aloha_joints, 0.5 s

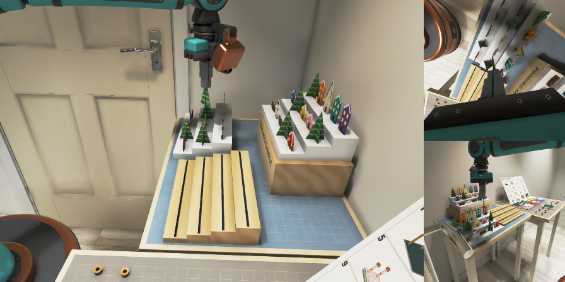R joints -41 10 84 0 87 71, 591 451 207, 0 -1 -100, 51 86 0, 1. Camera 837 -243 475, -26 81 -53, 95 32 2
[-0.707, 0.168, 1.458, -0.005, 1.516, 1.247, 0.01]

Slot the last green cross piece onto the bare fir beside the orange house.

[-0.830, 0.344, 1.173, 0.000, 1.619, 0.702, 0.00]
